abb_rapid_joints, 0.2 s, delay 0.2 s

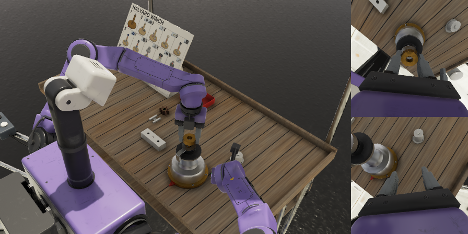R joints 155 50 27 133 90 30 18, 469 -133 105, 46 43 -77, 68 -73 0, 63. L joints 142 14 56 94 113 90 70, 453 23 179, 0 0 -100, 63 -78 0, 43. Torso joints 680. Base. Camera -183 -618 1070, 50 56 -66, 75 -66 1
T_ROB_R: MoveAbsJ [155.1,49.6,27.3,133.1,89.9,30.5,18.4], vmax, fine, tool0;
T_ROB_R: g_MoveTo 62.9;
T_ROB_L: MoveAbsJ [141.5,13.8,55.9,94.3,113.4,90.2,70.1], vmax, fine, tool0;
T_ROB_L: g_MoveTo 43.3;
Set_torso [679.6];
Set_base [0.0,0.0,0.0];

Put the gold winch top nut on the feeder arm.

T_ROB_L: MoveAbsJ [140.3,13.8,55.6,95.4,113.0,88.1,71.8], vmax, fine, tool0;
T_ROB_L: g_MoveTo 33.3;
Set_base [-0.1,0.0,0.0];
